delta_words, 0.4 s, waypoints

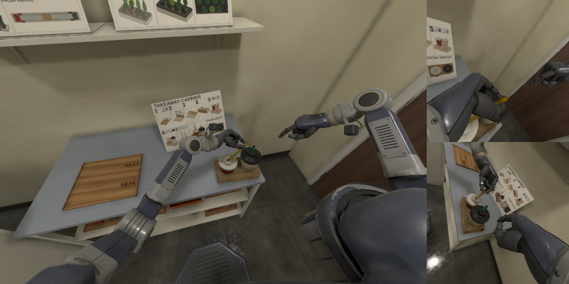R 344 436 394, 0 100 0, -85 0 53, 0, tips 33 78 95, 29 110 122, 6 40 64, -10 37 59, -22 37 55. L 128 466 397, 88 44 -18, -19 -4 -98, 3, tips 15 -33 124, 16 -57 126, 7 -44 74, -10 -40 66, -21 -39 60. Base. Camera 719, 0 75 66, 100 0 0

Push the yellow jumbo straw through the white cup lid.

R right 0 tipaway 0t500500501i500500500m500500500r500500500l500500500 L left 5 up 2 away 1 tipright 3 close 2t501487496i502513495m500500495r500500495l501499496 B500500500
